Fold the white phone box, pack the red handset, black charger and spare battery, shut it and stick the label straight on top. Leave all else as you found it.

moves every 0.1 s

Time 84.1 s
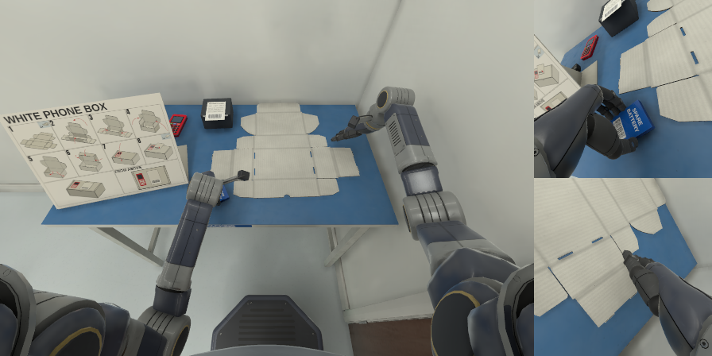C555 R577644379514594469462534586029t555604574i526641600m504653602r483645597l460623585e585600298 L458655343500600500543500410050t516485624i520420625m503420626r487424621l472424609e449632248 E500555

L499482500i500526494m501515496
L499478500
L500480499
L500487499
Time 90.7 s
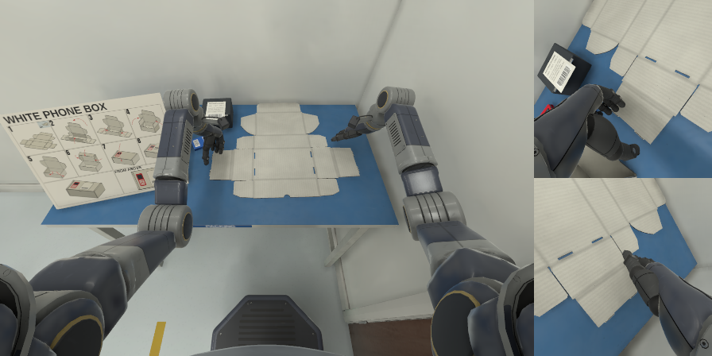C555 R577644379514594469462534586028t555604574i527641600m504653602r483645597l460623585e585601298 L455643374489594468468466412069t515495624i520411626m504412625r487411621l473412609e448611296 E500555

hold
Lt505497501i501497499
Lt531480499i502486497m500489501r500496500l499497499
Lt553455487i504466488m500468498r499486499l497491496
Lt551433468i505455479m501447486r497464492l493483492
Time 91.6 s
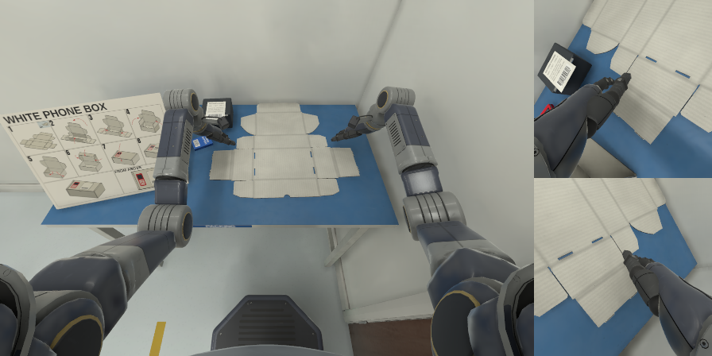C555 R577644379514594469462534586028t555604574i527641600m504653602r483645597l460623585e585601298 L455643374489594468468466412028t562400576i526362602m504353608r483362604l462384593e448611296 E500555

Lt494496499m500494494r499493493l498494493
hold
Re493502503 Lr500498498
Re486505503
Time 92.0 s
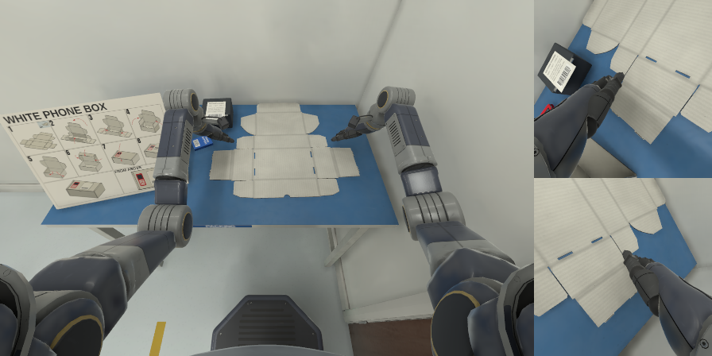C555 R577644379515594469462534586028t555604574i527641600m504653602r483645597l460623585e584601298 L455643374489594468468466412030t556397575i527357597m504347602r482355598l460380588e448611296 E500555

Re484505504 Lt500500499
Re484504504
Re485504504
hold
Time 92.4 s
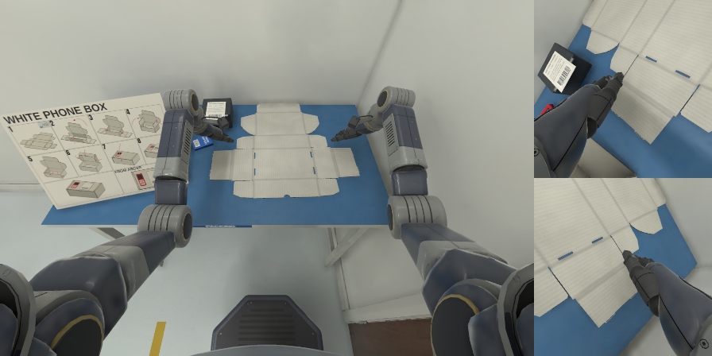C555 R577644379514594469462534586028t555604574i527641600m504653602r483645597l460623585e577604299 L455643374489594468468466412030t555396574i527356597m504347602r482355598l460380588e448611296 E500555

hold
hold
R500506499 L500507499
R501513499 L500515498
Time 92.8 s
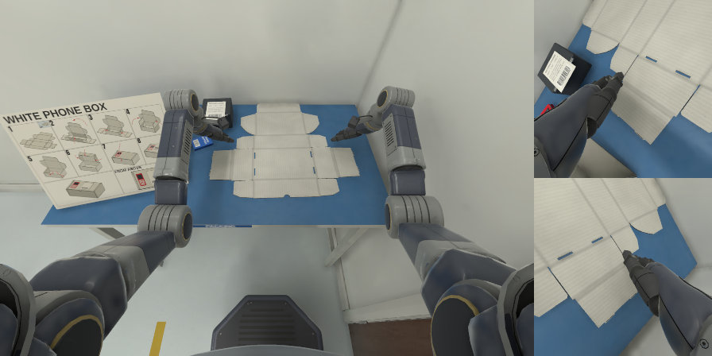C555 R577645379514594469462534586029t555604574i527641600m504653602r483645597l460623585e577604299 L455644374489594468468466412030t556396574i527356597m504347602r482355598l460380588e448611296 E500555

R501516499 L501519498
R500515499 L501518498
R500516498 L501518499
R501514498 L501517498
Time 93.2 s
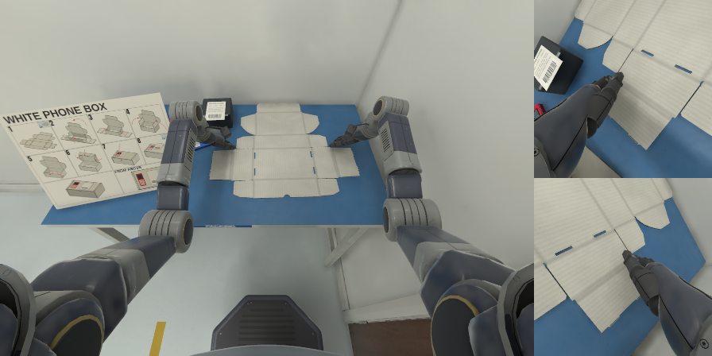C555 R577652379514594469462535586029t555604574i527641600m504653602r483645597l460623585e576606298 L455651374489594467468466412030t556396574i527356597m504347602r482355598l460379588e448613294 E500555

R500508499 L500510498
hold
R500502499
R500502499499499500500 Ll500498497
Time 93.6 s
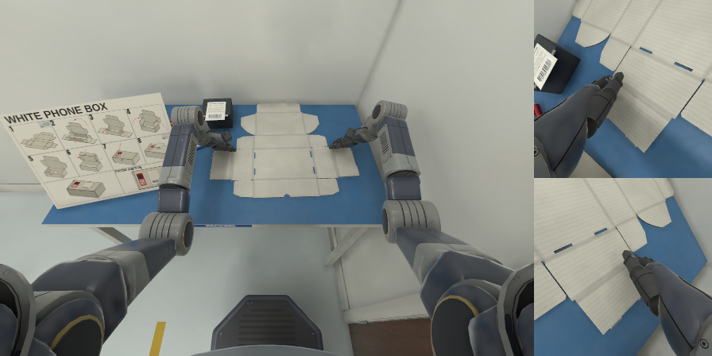C555 R577654380514594470462533586029t555604574i527641600m505654601r483645597l460623585e576606298 L455654375489594469468467411030t556396574i527356597m504346601r482355598l460379588e448614294 E500555

Rm499499501 Lm500501502
hold
R499501498 L500502498m500502502
R499501491m500499502 L500502491m500503503
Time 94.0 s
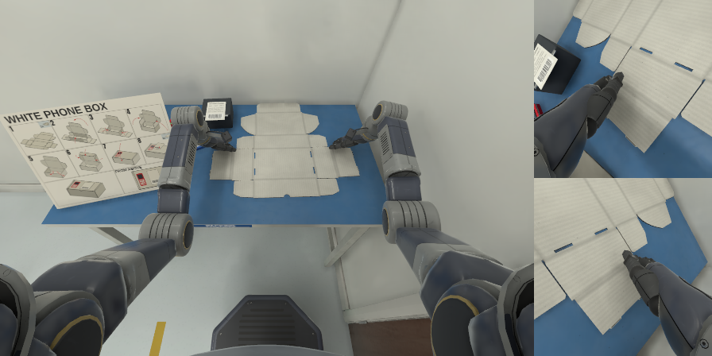C555 R577655380514594470461533586029t555604574i527641600m504654601r483645597l460623585e576607298 L455654375489594469468467411030t556396574i527356597m504346602r482355598l461380588e448614293 E500555

R500501483 L500501483
R500500474 L499501475m501502502
R499500468498501500500m501498503 L499501471m501503503
R498500467i500501498 L499500469m501504504
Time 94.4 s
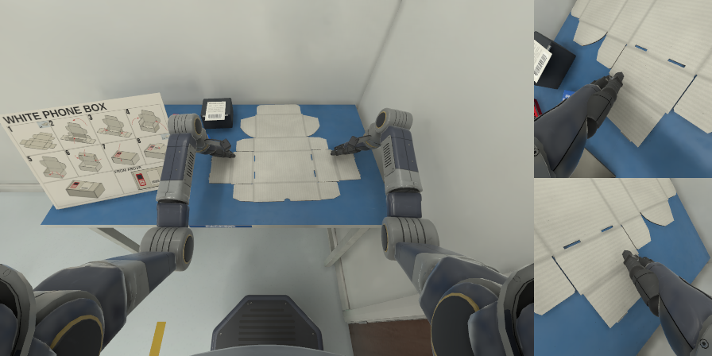C555 R577655372514594470461533586030t555604574i527641600m503656599r483645597l460623585e576614289 L455655367489595469468467411031t556396574i527356597m504344599r482355598l461380588e448620285 E500555

R499500468i500503496 L498500469498501500500
R499501468m502497504 L498501470m501504504
R499501468i500503496m502496505 L499501470m501504504
R498500467499501500500 L499501470498501501500m501504505
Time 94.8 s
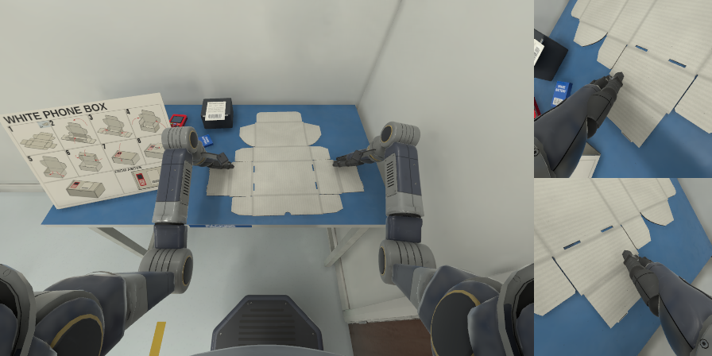C555 R577655359514594470462533586030t555604574i526641600m504656599r483645597l460623585e575621279 L455655355489595469467467411030t556396574i527356597m504346600r482355598l461379588e448625275 E500555

R498500467i500500499 L499501470
R499501468m502496505 L499501469
R499501468i500500499m501495504 L498501470498501500500
R498501467i501504495m501495505 L498501470m501505506
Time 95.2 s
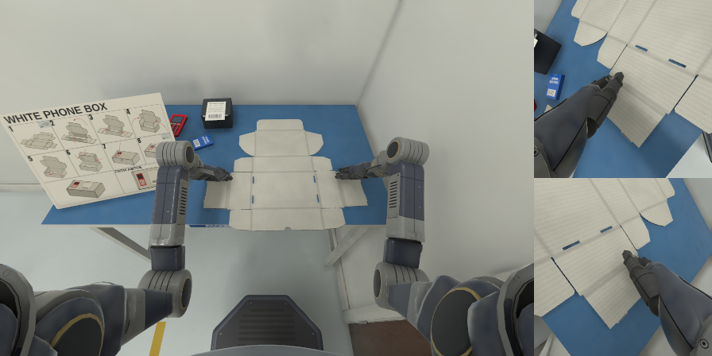C555 R577655344513595471463532587028t555604574i526639602m504655601r483645597l460623585e571627268 L455655342488595470467467412030t556396574i527356597m504346601r482355598l461379588e448629265 E500555

R498501467498500499500i501505494m501496504 L498501469
R499501468i501505493m501495504 L499501469m502505506
R499500468498501500500 L499501470498501500500
R499500468i500500499m502495505 L498501470
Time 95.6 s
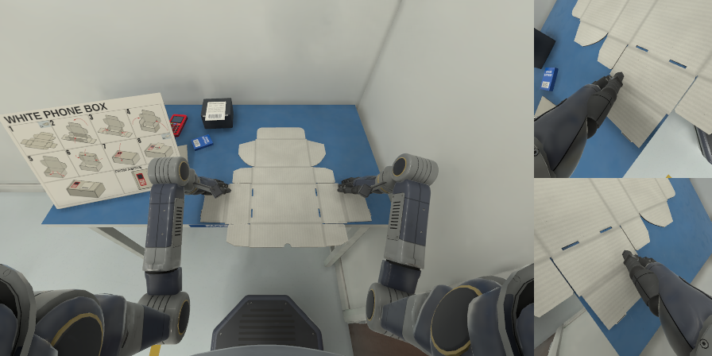C555 R576655331513595470464532588028t555604574i527642600m504653602r483645597l460623585e566630258 L455654329488595470466468412030t556396574i527356597m504346601r482355598l461379588e449631255 E500555

R499499470m501495505 L498500472
R499493483i500499500m501496504 L499493484
R499485497i500504495m501495505 L500486497
R500481505m500498502 L500481505m500503503
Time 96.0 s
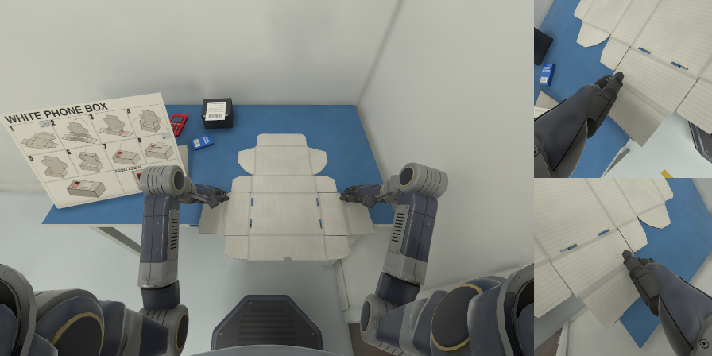C555 R576651324513594470464533587025t555604574i526638603m505648606r483645597l460623585e564631255 L454651323488594469466467412028t556396574i527356597m506350606r482355598l461379588e449632251 E500555

R500482506m499502499 L500481506m499498497
R500488503m499503497 L500488503m499496496
Rm499503497
Rm500503497 Lm499498498
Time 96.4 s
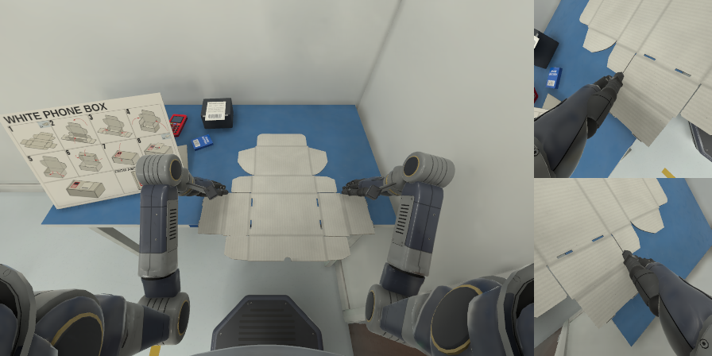C555 R576646326513594469464534587027t555604574i526641600m504650604r483645597l460623585e566630258 L454646325488594468465466413030t556396574i527356597m505346602r482355598l461379588e449631256 E500555

Rm500502499 Lm499499498
Rm500502499
Lm500500499
Lm500501501
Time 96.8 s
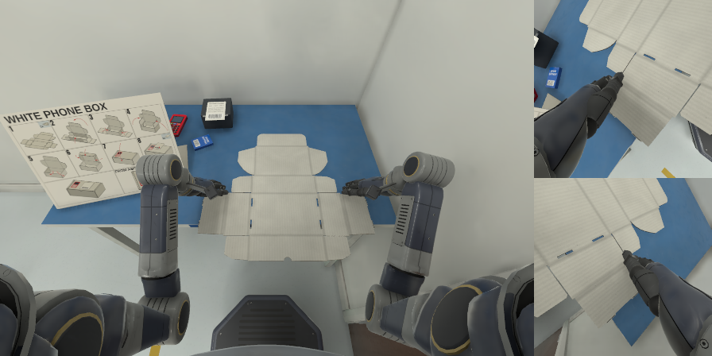C555 R576646326513594469464534587028t555604574i526641600m504653602r483645597l460623585e566630258 L454646325488594468465466413030t556396574i527356597m504346601r482355598l461379588e449631256 E500555

L499500500
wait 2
L500500499
hold
Ll499498497
hold
Re495500503
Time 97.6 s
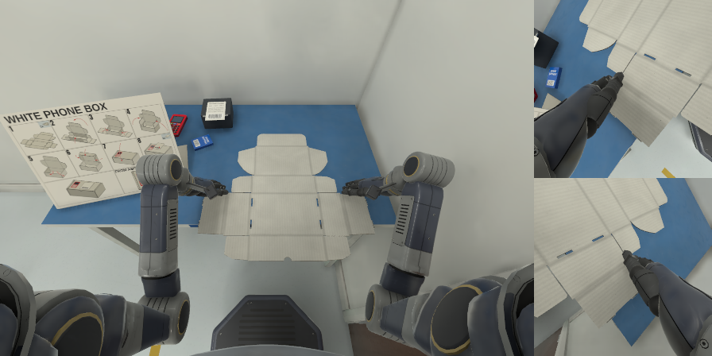C555 R576646326513594469464534587029t555604574i526641600m504653602r483645597l460623585e566630258 L454647325488594468465466413030t556396574i527356597m504347602r482355598l460379587e449631256 E500555

R496500498501499500500 L499500501501501500500
R479502494506496503500 L497500508506504498500
R462505489513493507500 L495500516511507496500
R455507487516492508500 L494501520513508495500
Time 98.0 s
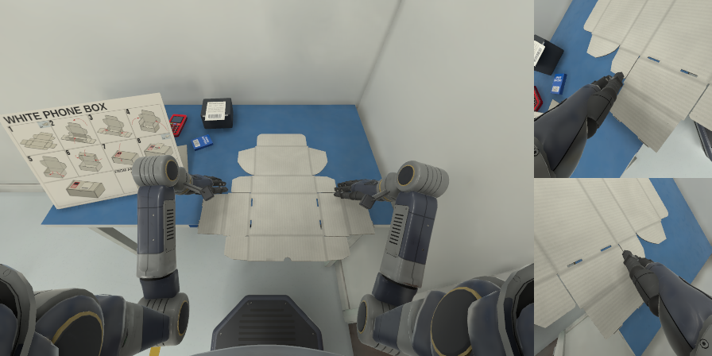C555 R570647324511596475460527587029t555604574i526641600m504653602r483645597l460623585e559632251 L453647328488596474461472412030t556396574i527356597m504347602r482355598l460379588e448631255 E500555

R454508487516492508500i500499500 L493502521513509495500
R455512488516491508500 L493503521513509495500
R457515488516491508500 L494504521514509495500
R459519488516491509500i501505494 L495506520514509495500
